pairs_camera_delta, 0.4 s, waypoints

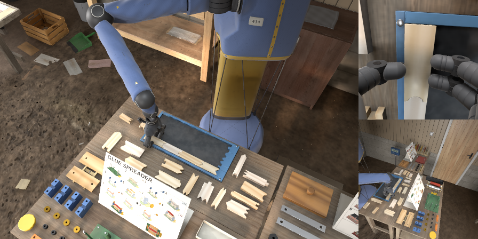R -134 112 1523, 1 59 81, 50 -70 51, 31, tips 0 -28 159, 15 26 160, -15 26 160. Base. Camera 1326, -1 -58 -81

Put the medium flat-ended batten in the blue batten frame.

position x=+0 y=+0 z=-1 rotation rx=-0.1 ry=+0.0 rz=+0.0 grip=+2 thumb thumb_x=+0 thumb_y=-2 thumb_z=+0 index index_x=+0 index_y=+2 index_z=+0 middle middle_x=+0 middle_y=+2 middle_z=+0 | base forward=+0 left=+0 turn_left=+0.0
